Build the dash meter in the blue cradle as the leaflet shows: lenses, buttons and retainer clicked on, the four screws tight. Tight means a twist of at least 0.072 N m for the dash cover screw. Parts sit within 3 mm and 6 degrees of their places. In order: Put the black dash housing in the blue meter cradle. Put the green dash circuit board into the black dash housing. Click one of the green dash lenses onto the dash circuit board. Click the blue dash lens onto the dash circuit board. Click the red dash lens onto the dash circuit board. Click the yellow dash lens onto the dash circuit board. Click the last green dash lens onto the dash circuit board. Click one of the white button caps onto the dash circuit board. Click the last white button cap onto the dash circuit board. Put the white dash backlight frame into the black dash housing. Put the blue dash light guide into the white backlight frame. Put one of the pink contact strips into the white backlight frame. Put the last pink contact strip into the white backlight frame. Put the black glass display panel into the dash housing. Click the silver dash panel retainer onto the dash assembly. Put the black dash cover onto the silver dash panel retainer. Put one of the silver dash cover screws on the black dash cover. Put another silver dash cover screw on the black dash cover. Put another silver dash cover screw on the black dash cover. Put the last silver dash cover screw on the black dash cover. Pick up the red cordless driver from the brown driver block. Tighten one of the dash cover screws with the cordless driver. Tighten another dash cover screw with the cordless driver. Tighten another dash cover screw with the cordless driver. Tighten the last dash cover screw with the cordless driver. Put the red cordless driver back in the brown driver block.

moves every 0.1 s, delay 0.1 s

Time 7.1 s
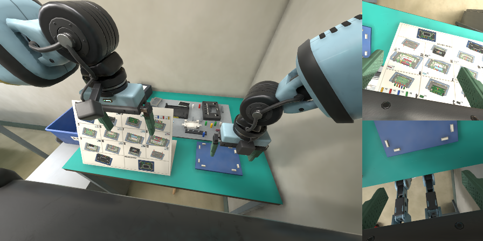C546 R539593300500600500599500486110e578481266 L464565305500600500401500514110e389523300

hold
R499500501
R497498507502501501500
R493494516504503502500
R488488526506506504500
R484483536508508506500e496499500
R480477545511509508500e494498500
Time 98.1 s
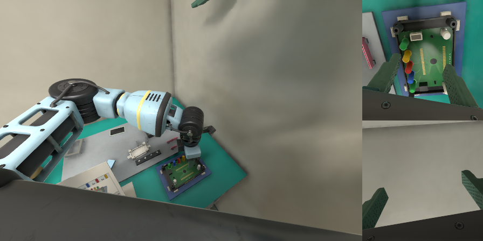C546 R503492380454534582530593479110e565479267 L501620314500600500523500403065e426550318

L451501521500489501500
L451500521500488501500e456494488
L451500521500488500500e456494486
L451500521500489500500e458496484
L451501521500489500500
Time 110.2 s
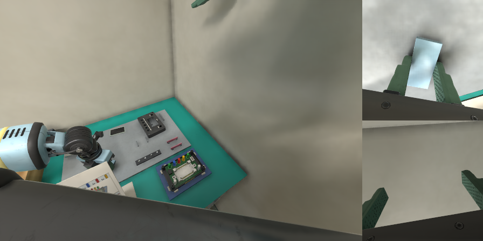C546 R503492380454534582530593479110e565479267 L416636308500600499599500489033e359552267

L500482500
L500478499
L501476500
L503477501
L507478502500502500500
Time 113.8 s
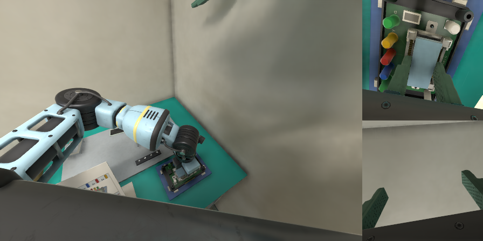C546 R503492380454534582530593479110e565479267 L502632304499600500551500414033e429557317

L500506500
L500505500
hold
hold
hold
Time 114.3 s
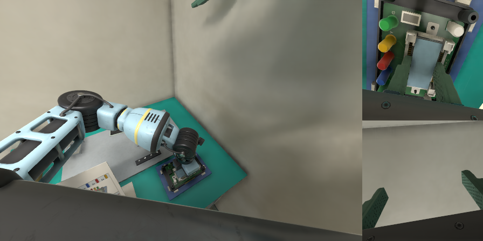C546 R503492380454534582530593479110e565479267 L502634304499600500551500414033e429558317

L500500500500501500510
L500500500500501500506
hold
hold
hold
hold
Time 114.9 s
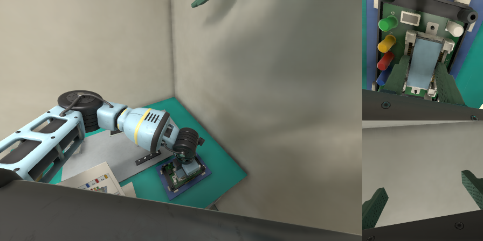C546 R503492380454534582530593479110e565479267 L502634304499600500550500413039e429558317

L500497500
L500491500
L500483500
L500477501
L498475505
L495477511
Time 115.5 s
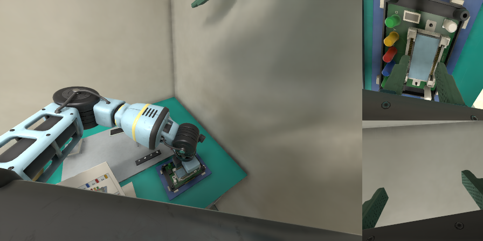C546 R503491380454534582530593479110e565479267 L502626304499600500550500413039e428553318

L492483523500500500477e487486499
L487491537e484490498
L483497548e482495497
L481500551e484499497
L481500552e488499498
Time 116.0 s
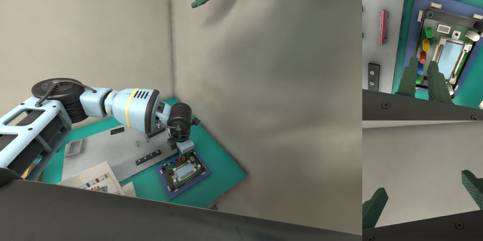C546 R503492380454534582530593479110e565479267 L496620323499600500550500413016e420549317

L481500550
L483504543
L488510532500501500500
L493515519
L497515509
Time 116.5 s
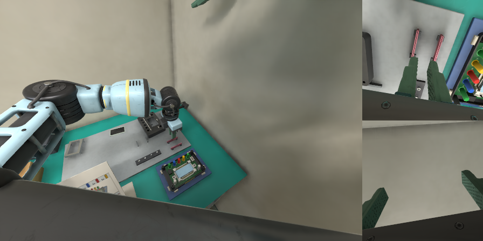C546 R503492380454534582530593479110e565479267 L487623345499600499549499413016e418551316

L500511503
L500505500
hold
L500500500
hold
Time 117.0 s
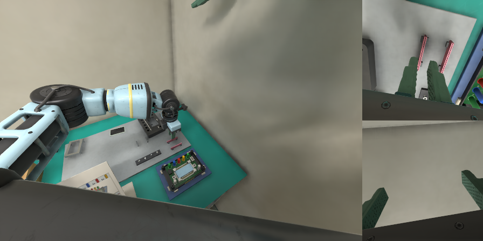C546 R503492380454534582530593479110e565479267 L487627346499600499549500413016e419553316

L500503501
L500508502500499500500
L500514502
L500517500
L500516500
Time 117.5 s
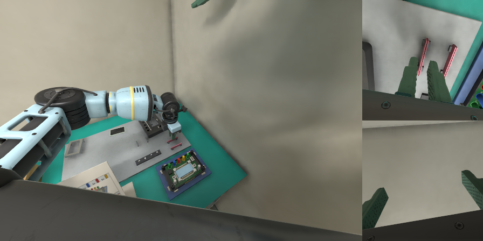C546 R503492380454534582530593479110e565479267 L487632346499600499550500413016e420556316

L500511500501500500500
L500507500
hold
hold
L500499500500500500484
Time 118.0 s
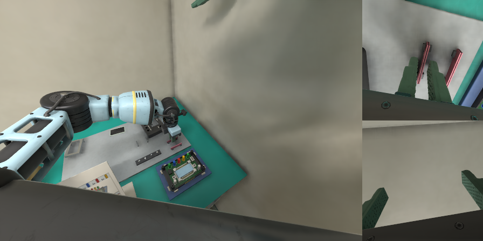C546 R503492380454534582530593479110e565479267 L487635347499600500550500413016e420558316

hold
hold
hold
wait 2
L500495500
L500489500
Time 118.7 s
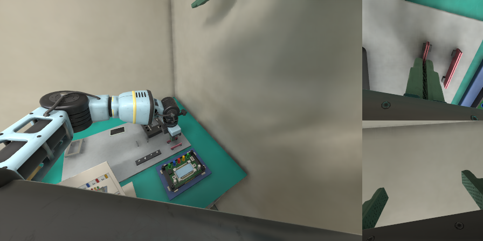C546 R503492380454534582530593479110e565479267 L487635347499600500550500413003e420557316

L501482500
L500479499
L500477499
L501477498
L502478495
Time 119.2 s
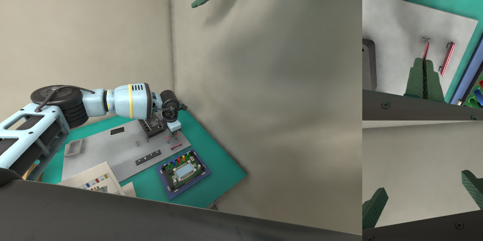C546 R503492380454534582530593479110e565479267 L487625346499600500550500413003e418552316

L504481488
L508487476
L512493465e501492500
L515497457e504494501
L516499453e507497502
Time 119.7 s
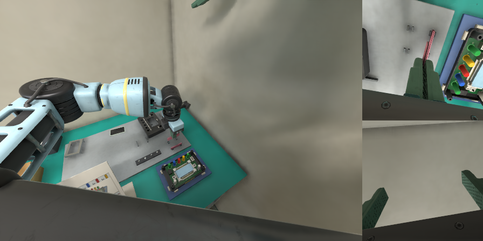C546 R503492380454534582530593479110e565479267 L491617334499600501550501413003e418547316

L516501452499500500500
L515502456
L512506465
L508511476
L505515486
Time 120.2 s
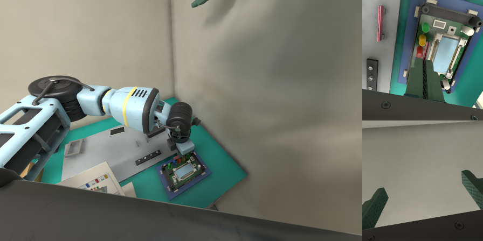C546 R503491380454534582530593479110e565479267 L498619312499600500550500413003e424549317

L502517493
L501516497
L500512499
L500507500
hold
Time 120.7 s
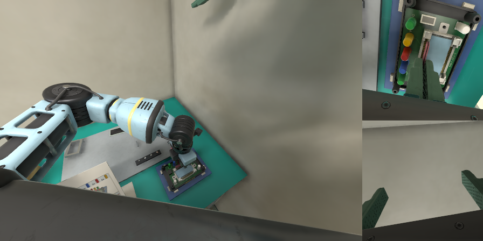C546 R503492380454534582530593479110e565479267 L499626309499600500550500413003e425553317

hold
hold
L500500500501500500500
L500501500502500501500
L500502500503500501500
L501501501503499501500
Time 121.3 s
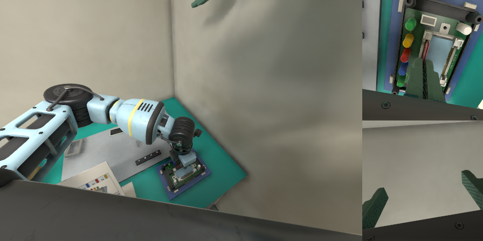C546 R503492380454534582530593479110e565479267 L499627309499600502550502413003e426553317

hold
L500500500
hold
hold
L499503500
L499506500501501500500
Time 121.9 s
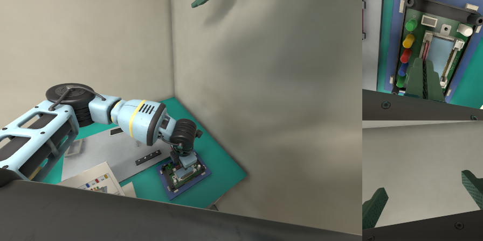C546 R503492380454534582530593479110e565479267 L500627309498600504551504414003e427553317

L500507500
L500507500
L500507500
L500507500
L500506500
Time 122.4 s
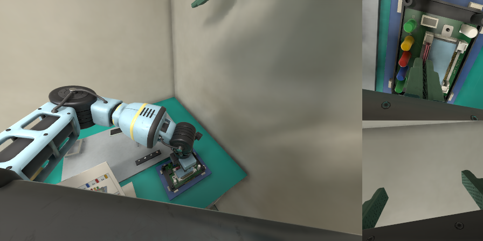C546 R503492380454534582530593479110e565479267 L499631309498600505550505414003e427555317

L500505500
hold
hold
hold
L500501500500500500510
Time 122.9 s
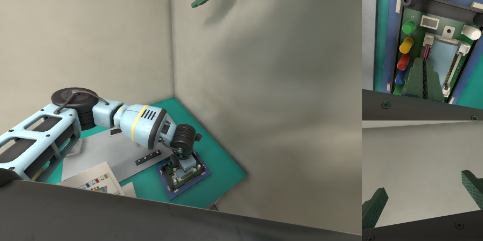C546 R503492380454534582530593479110e565479267 L499632309498600505550505414003e427556317

hold
hold
hold
L500498500
L500493500
L500485500e499488500
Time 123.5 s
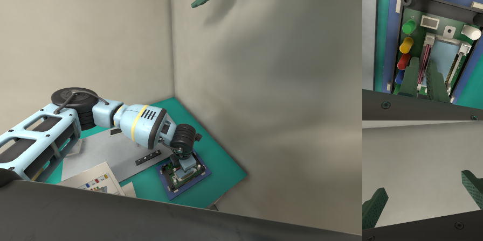C546 R503492380454534582530593479110e565479267 L499631309498600505550505414013e427555317

L500479501e498484501
L499477505
L497480511499500500500
L494484523498500499503
L491492535
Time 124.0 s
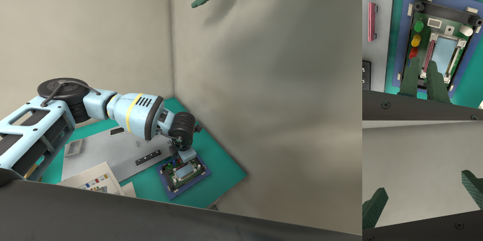C546 R503491380454534582530593479110e565479267 L498621314498600503550504413016e424549317

L489498543498500500500
L489500545498500500500
L490505538498500499500
L493512527
L496515515
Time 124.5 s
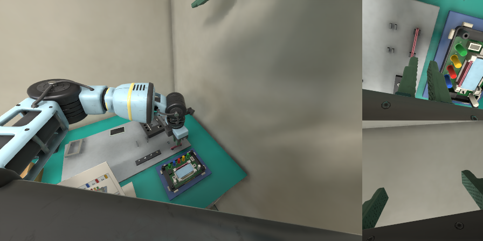C546 R503492380454534582530593479110e565479267 L493622335499600500550500413016e420551317

L499514506500501500500
L500510502
hold
hold
hold
L500506500500499500500
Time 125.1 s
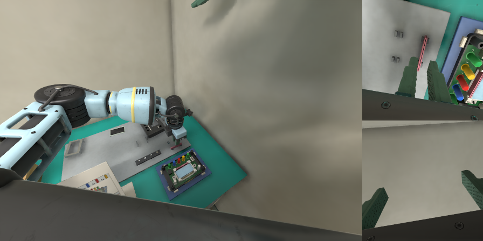C546 R503492380454534582530593479110e565479267 L493627336499600499549500413016e421553317

L500512501
L500516501
L499516500
L499513500
L500509500
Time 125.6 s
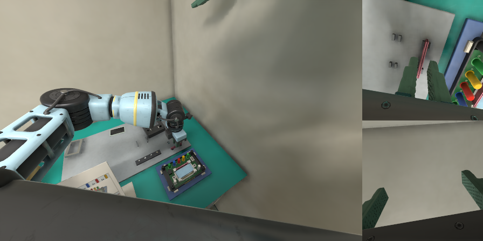C546 R503492380454534582530593479110e565479267 L492633336499600499550500413016e422557316

L501505500
hold
hold
L500500500500500500484
hold
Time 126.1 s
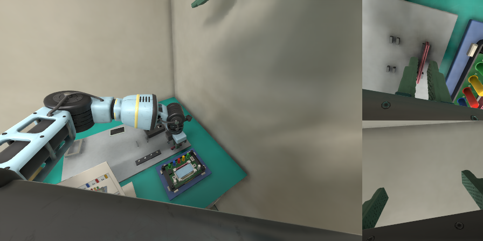C546 R503492380454534582530593479110e565479267 L493635337499600499550500413016e422558316

hold
hold
hold
hold
L500494500
L500488500e498490501
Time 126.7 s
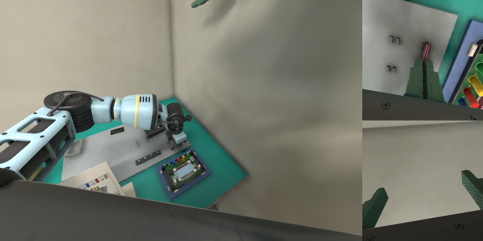C546 R503492380454534582530593479110e565479267 L493634337499600499550500413003e422557316

L500482500e498487501
L500479500e497487500
L500477499
L500477498
L502479494
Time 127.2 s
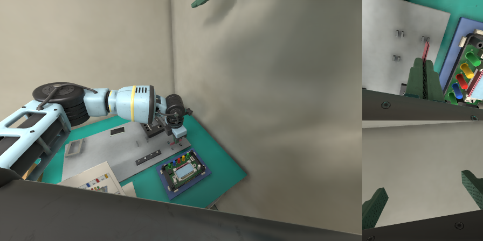C546 R503492380454534582530593479110e565479267 L493623336500600500550500413003e420551317

L504481488
L509487476
L512494465
L515498457
L516499453
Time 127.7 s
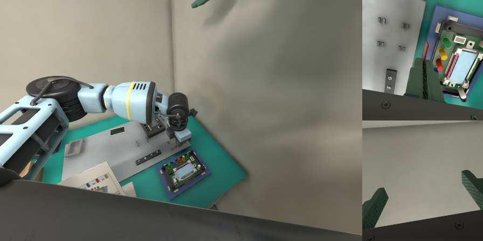C546 R503492380454534582530593479110e565479267 L498617322499600500550500413003e422548317

L516500453
L515502456e519499502
L512506465
L508511477
L505515486
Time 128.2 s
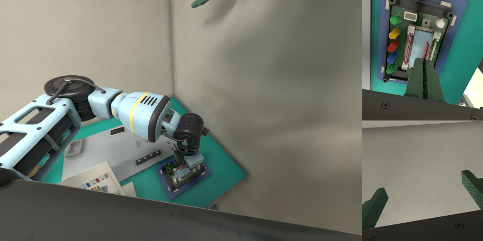C546 R503492380454534582530593479110e565479267 L504620302499600500550500413003e431549318

L502517493
L501515497
L501512499
L500507500
hold
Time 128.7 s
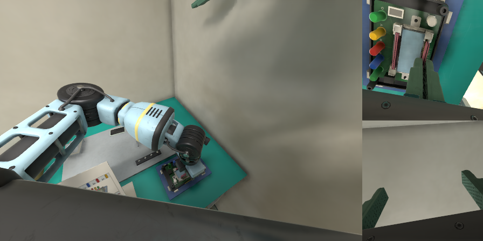C546 R503492380454534582530593479110e565479267 L505627299499600499550500413003e433553318

hold
L500500500
hold
L501501500499500499500
L501502500498499498500
hold
L500501500499500499500
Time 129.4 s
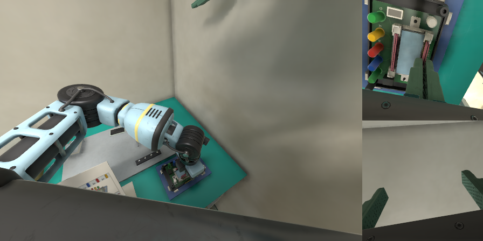C546 R503492380454534582530593479110e565479267 L505627299501600498551498414003e432554318

hold
hold
L500502500
L500505500
L500507499
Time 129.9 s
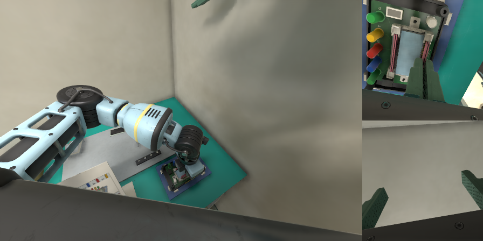C546 R503492380454534582530593479110e565479267 L505628299502600497551497414003e432555318

L500507500
L500507500
L500507500
L500506500
L500504500
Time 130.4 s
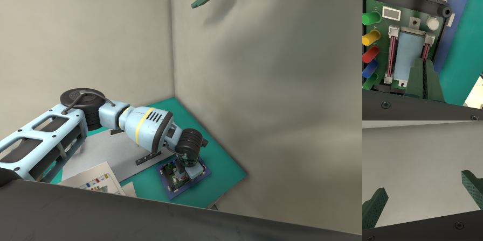C546 R503492380454534582530593479110e565479267 L505632299501600497551497414003e432557318

L500502500
hold
hold
hold
L500500500500500500510
hold
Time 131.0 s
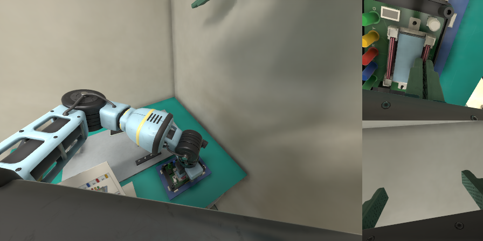C546 R503492380454534582530593479110e565479267 L505633299502600497550497414004e432558318

hold
hold
L500497500
L500491500
L499484500
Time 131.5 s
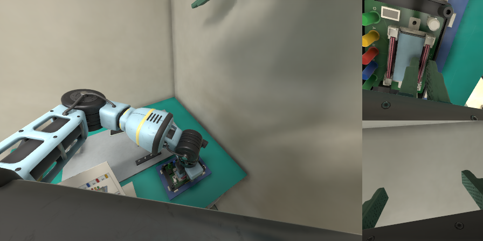C546 R503492380454534582530593479110e565479267 L505631299502600497550497414013e432557318

L498478501
L493477505500501500540
L485480510500501500540
L474486517500501500540
L463494524500502500533e460490494
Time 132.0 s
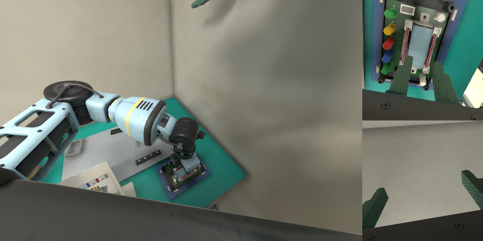C546 R503492380454534582530593479110e565479267 L499620304502600498549497413044e423550317

L456499528e455491490
L453500530500502501500
L453500530501502501500
L453500530501502501500
L453500530500502500500
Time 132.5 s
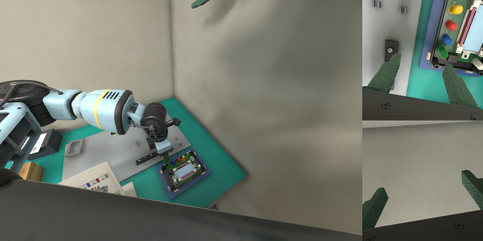C546 R503492380454534582530593479110e565480267 L474620320501600498546498411063e399547310

L454500530500502500500
L454500530501502501500
L454500530501502501500e475496483
L453500530500502501500e478496484
L453500530500502501500e481498485
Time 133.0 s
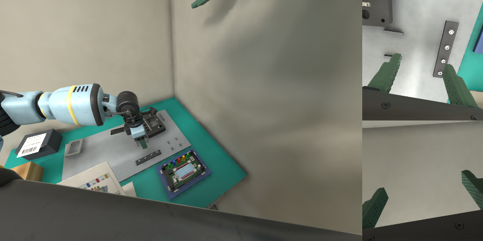C546 R503492380454534582530593479110e565479267 L449620336501600498543498410063e383546300

L454500530e484500486
L454500530501502500500e487500488
L453500529
L453500530501502501500
L454500529500502501500
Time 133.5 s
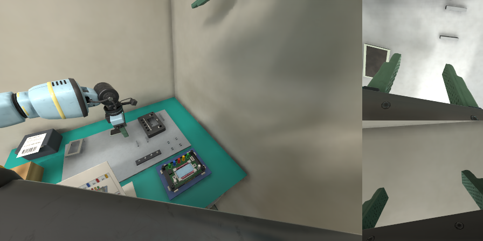C546 R503492380454534582530593479110e565479267 L424620352500600499539499408063e377547294

L457500528500502501500
L463504524501502501500
L474511517
L485515510
L494515505
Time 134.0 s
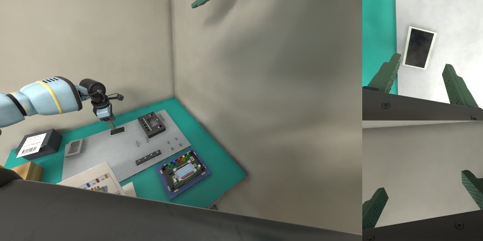C546 R503492380454534582530593479110e565479267 L407624363500600499537499407063e378549295

L498511501
L500505500
hold
hold
L501504500500501500500
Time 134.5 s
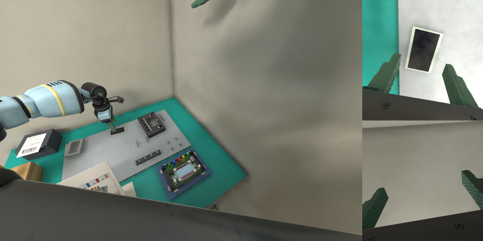C546 R503492380454534582530593479110e565479267 L406627363500600499537500407063e378551295

L501510501
L501515501
L501518500
L500518500e504504503
L499516500
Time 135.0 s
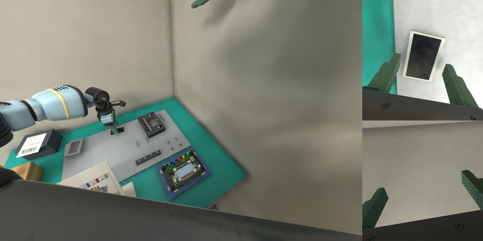C546 R503492380454534582530593479110e565479267 L406635363500600499536499407063e380554297

L500510500
L500508500
hold
hold
hold
